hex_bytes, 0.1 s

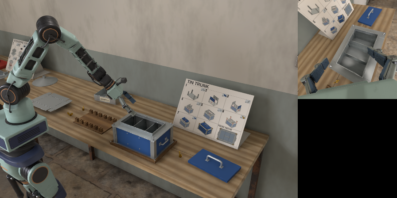R -97 771 1408, 64 77 2, 6 -2 -100, 138. Base. Camera 972, -1 45 89, 100 3 0

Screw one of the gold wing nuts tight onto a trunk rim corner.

7B97907C28E57CF6FF000800800800
